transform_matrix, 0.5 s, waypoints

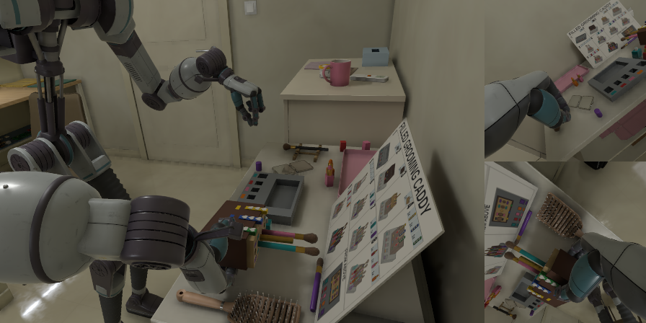R 646 -316 94, -3 97 -25, 2 -25 -97, 64, tips 22 16 153, 30 100 155, 6 101 155. L 533 249 153, 22 -4 -97, -96 17 -23, 0, tips 21 -49 153, 25 -66 155, 9 -54 86. Base. Camera 864 -794 528, -31 84 -44, 95 31 -7
right matrix: 0.999 0.020 -0.031 0.646 0.035 -0.250 0.968 -0.316 0.012 -0.968 -0.250 0.094; gripper: 0.064; thumb: 0.022 0.016 0.153; index: 0.030 0.100 0.155; middle: 0.006 0.101 0.155
left matrix: -0.179 -0.958 0.224 0.533 -0.984 0.175 -0.040 0.249 0.000 -0.228 -0.974 0.153; gripper: 0.000; thumb: 0.021 -0.049 0.153; index: 0.025 -0.066 0.155; middle: 0.009 -0.054 0.086
base: 0.000 0.000 0.000

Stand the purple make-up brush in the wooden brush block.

right matrix: 0.897 0.441 0.025 0.624 0.110 -0.279 0.954 -0.311 0.428 -0.853 -0.299 0.172; gripper: 0.049; thumb: 0.024 0.053 0.145; index: 0.029 0.076 0.150; middle: 0.006 0.089 0.151
left matrix: -0.179 -0.958 0.224 0.533 -0.984 0.174 -0.039 0.249 -0.002 -0.228 -0.974 0.153; thumb: 0.022 -0.051 0.152; index: 0.026 -0.062 0.154
